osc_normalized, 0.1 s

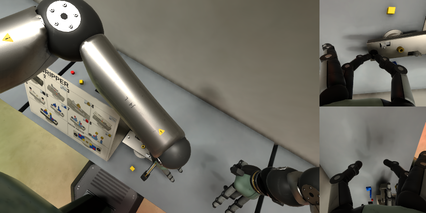R 405 -415 1006, 0 0 -100, -100 1 0, 52, tips 0 -35 145, 23 103 129, 0 34 147, -23 103 129. L 343 -162 945, 1 0 -100, 25 97 0, 7, tips 0 14 143, 23 -94 137, 0 -11 145, -23 -94 137. Base. Camera 274 -121 1582, 37 10 -93, 51 -85 11

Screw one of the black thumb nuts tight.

[0.000, 0.000, 0.000, 0.000, 0.000, 0.000, 0.18, 0.000, 0.000, 0.000, 0.000, 0.000, 0.000, 0.000, 0.000, 0.000, 0.000, 0.000, 0.000, -0.004, 0.001, 0.000, 0.014, -0.005, -0.341, 1.00, 0.000, -0.012, -0.005, 0.000, 0.004, 0.008, 0.000, 0.007, 0.000, 0.000, 0.004, 0.008, 0.000, 0.000, 0.000]
